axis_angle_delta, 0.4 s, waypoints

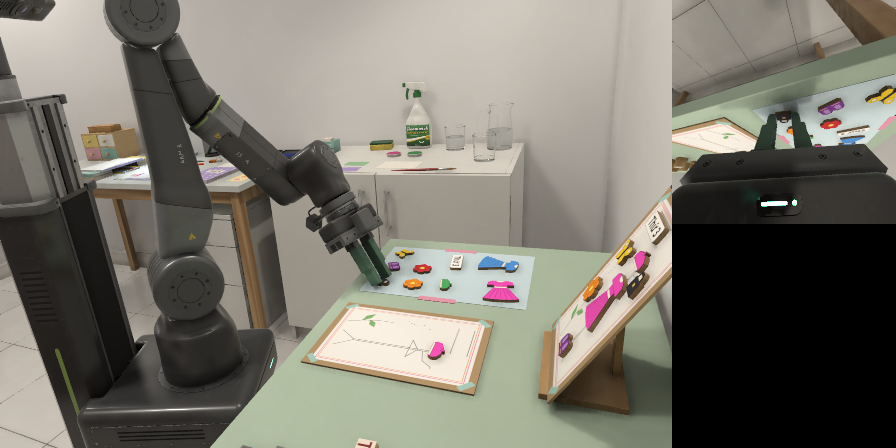R 400 23 16, 44 -32 -84, 58 81 0, 21. Base. Camera 414 -759 391, -10 94 -33, 99 7 -10

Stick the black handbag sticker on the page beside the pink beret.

position: 0.5 -2.4 2.1; rotation: 0.06 0.02 1.00 1.6; gripper: 1.9
base: 0.0 0.0 0.0
